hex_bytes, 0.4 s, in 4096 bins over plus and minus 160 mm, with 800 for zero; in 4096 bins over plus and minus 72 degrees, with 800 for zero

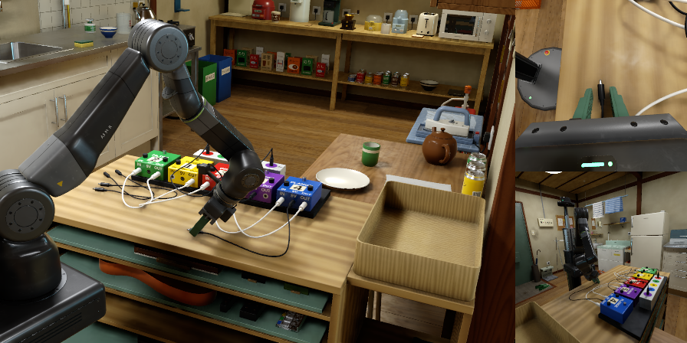R -122 703 1347, -55 82 18, 30 -1 96, 28. Base. Camera 720, 2 37 93, 100 -5 0

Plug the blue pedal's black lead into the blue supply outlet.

7F68008068007F5800FFF800800800
